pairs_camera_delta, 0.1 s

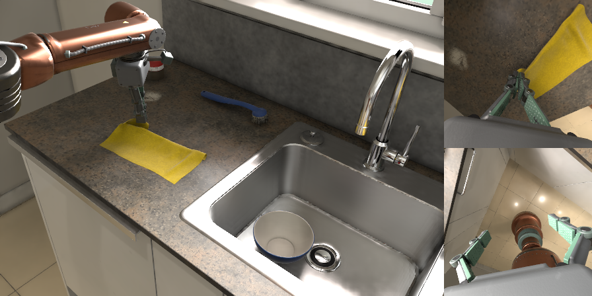R 50 333 276, -4 79 61, 9 61 -79, 138. L -215 -87 1104, -1 72 69, -6 69 -72, 1. Camera 1580, 4 -79 -61

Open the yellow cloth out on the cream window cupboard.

R: position x=+0 y=+0 z=+0 | L: position x=+3 y=-31 z=-16 rotation rx=+3.3 ry=-7.1 rz=-7.8 grip=-1
